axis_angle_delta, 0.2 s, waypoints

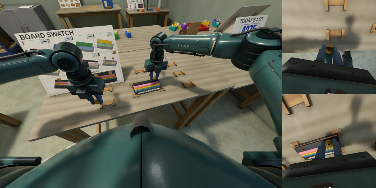R 533 -77 36, 1 0 -100, 21 -98 0, 24. L 337 195 78, -1 0 -100, 2 -100 0, 24. Base. Head 0 52. Camera 104 0 422, 62 0 -78, 0 -100 0

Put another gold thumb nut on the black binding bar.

right position: 0.0 0.0 -0.2; rotation: 0.00 0.00 -1.00 27.0; gripper: 1.5
left position: 0.0 0.0 0.0; gripper: 1.5
base: 0.0 0.0 0.0
